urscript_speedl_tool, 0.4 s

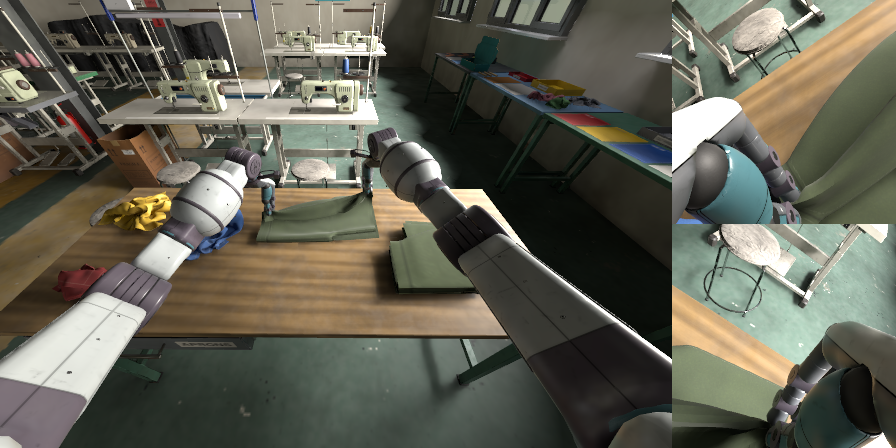R 136 581 796, 0 98 -21, 0 21 98, 0, tips 24 47 153, 31 65 155, 7 58 153. L -270 603 688, -1 97 -25, 1 -25 -97, 1, tips 21 -43 154, 30 -63 155, 7 -65 154. Base. Head 0 45. Camera 1473, 0 71 71, 100 0 0

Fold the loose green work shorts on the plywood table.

speedl(in_tool([-0.002, 0.002, 0.010, 0.00, 0.00, 0.00]), a=5) # right
rq_move(255) # right
set_thumb([0.000, 0.000, 0.000]) # right
set_index([0.000, 0.000, 0.000]) # right
set_middle([0.000, 0.000, 0.000]) # right
speedl(in_tool([0.000, 0.000, 0.003, -0.02, 0.00, 0.00]), a=5) # left
rq_move(255) # left
set_thumb([0.000, 0.000, 0.000]) # left
set_index([0.000, 0.000, 0.000]) # left
set_middle([0.000, 0.000, 0.000]) # left
set_base([0.000, 0.000, 0.000])
set_head([0.00, 0.00])
